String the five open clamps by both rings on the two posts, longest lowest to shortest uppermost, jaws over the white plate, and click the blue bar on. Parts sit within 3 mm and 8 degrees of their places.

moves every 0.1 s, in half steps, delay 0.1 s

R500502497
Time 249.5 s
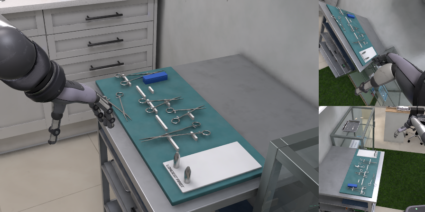C533 R466600382500600500577500564081t513490603i518589604m503590605r489590602e399555415

R501496496
R501484496e499482516
R501466496e500464514
R500448497e499450516
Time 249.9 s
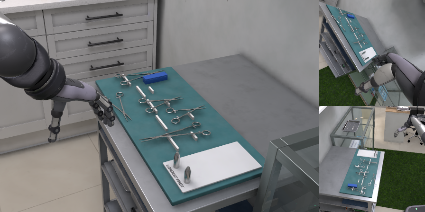C533 R466598383500600500577500564081t513490603i518589604m503590605r489590602e399554415

R498440496e497446515
R500438497e497446515
R501444496e498446513
R501450496e500448514
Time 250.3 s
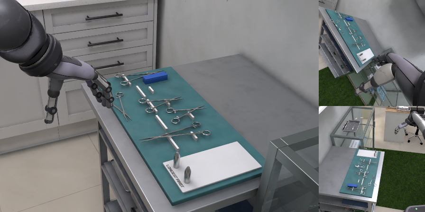C533 R466589383500600500577500564081t513490603i518589604m503590605r489590602e398545415

R501460496e502450518
R501476496e502464518
hold
hold
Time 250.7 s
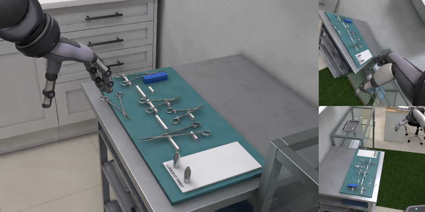C533 R466581383500600500577500564081t513490603i518589604m503590605r489590602e399537415

hold
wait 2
B503495503
B508486509
B515476515
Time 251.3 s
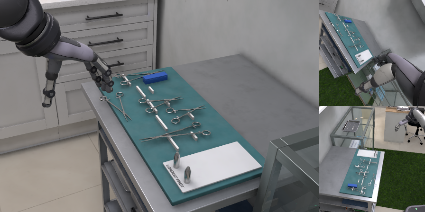C533 R466581383500600500577500564081t513490603i518589604m503590605r489590602e400536415

B521467521
B527459527
B531452531
B533448534
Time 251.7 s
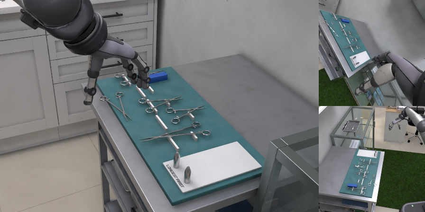C533 R485581387500600500573500568081t513490603i518589604m503590605r489590602e416536415

B534446535
B534445534
B532447532
R523516494 B530452531
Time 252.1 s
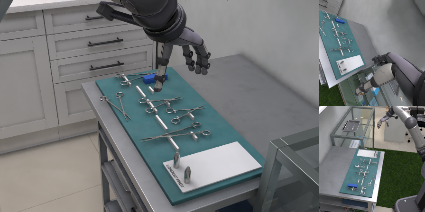C533 R512579397501600500565500576081t513490603i518589604m503590605r489590602e445537417

B527459528
B522467523
B516476517
B509486510
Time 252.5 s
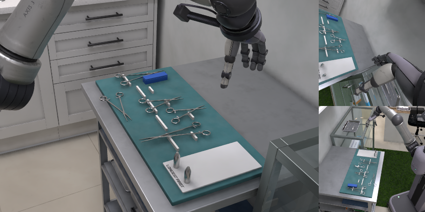C533 R539582406500600500559500581081t513490603i518589604m503590605r489590602e467537420

B503495504
hold
hold
hold
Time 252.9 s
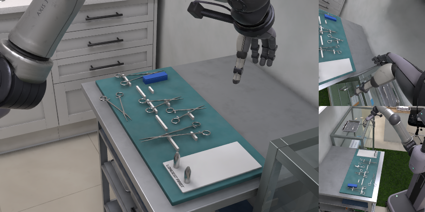C533 R542581409500600500557500582081t513490603i518589604m503590605r489590602e471537421

hold
hold
hold
hold
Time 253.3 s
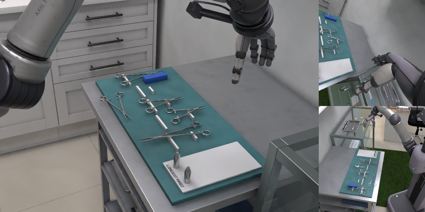C533 R542581408500600500557500582081t513490603i518589604m503590605r489590602e472538421

R502502497
Ri499500500m500492500r500497501
Ri497500500m500471494r500480500
Ri496500500m501454476r501451484
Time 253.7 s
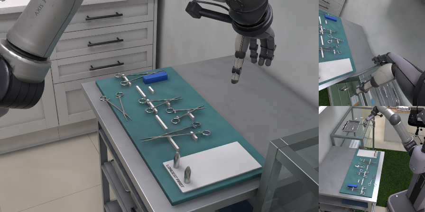C533 R542581408500600500557500582081t513490603i518589604m503588605r489589602e471538421

Ri496500500m502459464r502450462
Rm502478468r502469457
Rr501491473
Rm500498494
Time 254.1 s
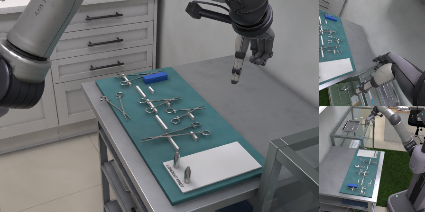C533 R542581408500600500557500582061t513490603i513589604m505538572r491534569e471538421

Rm500499495r500500495
hold
Re463476501
Re454468482
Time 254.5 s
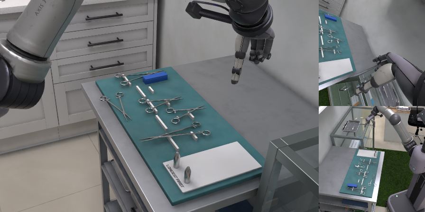C533 R542581408500600500557500582061t513489603i513589604m505536563r491534557e472538421

R504502498e449464469
R504502498t500505501i500492500e450466470
R503506502501504506500t500510499i500485492e458474483
R500514507502508511500t500512495i500485489
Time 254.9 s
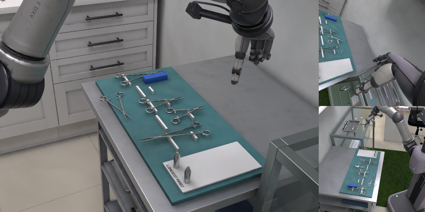C533 R542581408500600500557500582058t513491604i513586604m505536562r491534556e468534414

R498522513501512520500t500513488i500489488
R495530518500518527500t500511488i501490494
R492540526499524536500t500511492i501490498
R487548530499530543500t501511496i502489499
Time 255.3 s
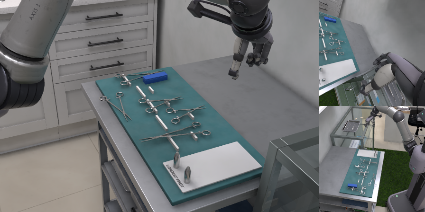C533 R541584410490600501562505578032t513507594i513567592m505536562r491534556e469534414

R483556535496536548500t501510499i501489500
R482560536492540553500t501511500i500495500
R480562535489542554500t501507500i500496500
R480562535486544551500t501506500
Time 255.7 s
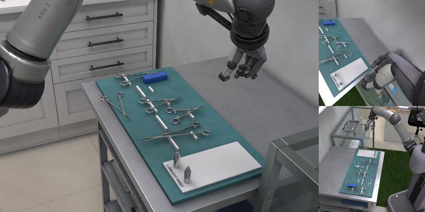C533 R537593416465594503572525564013t514520591i514555592m505536562r491534556e473538421

R479560534481544548500t500498499i501494498r500500499
R478560531478544546500t499494500i500499500
R478558531476544542500t500501499i500499500e492532577
R480558528474544538500t501511496i502491496m500500499r500500499
